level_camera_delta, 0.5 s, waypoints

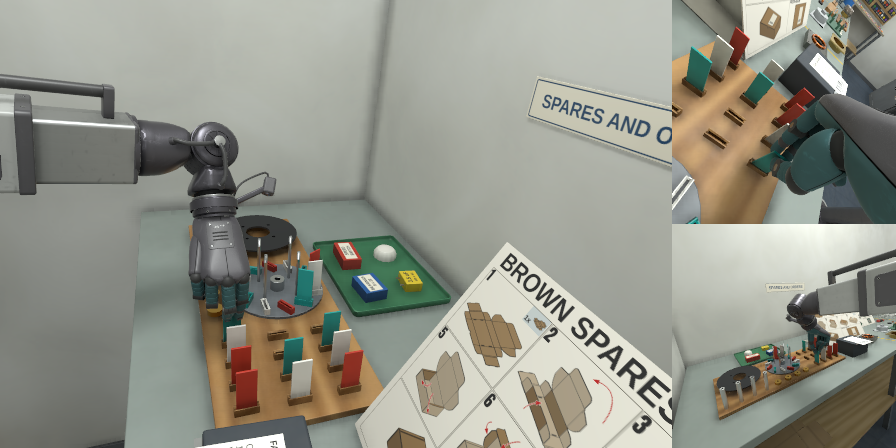R -114 406 531, -2 100 5, 34 5 -94, 0, tips 15 41 121, 23 56 121, 6 54 124, -8 30 72, -17 31 63. Base. Camera 1335, 4 43 90, 100 -9 0

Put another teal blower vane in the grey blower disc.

R503479505500494500501t502512495i500499500m499489495r500499493l501500495 B500500500
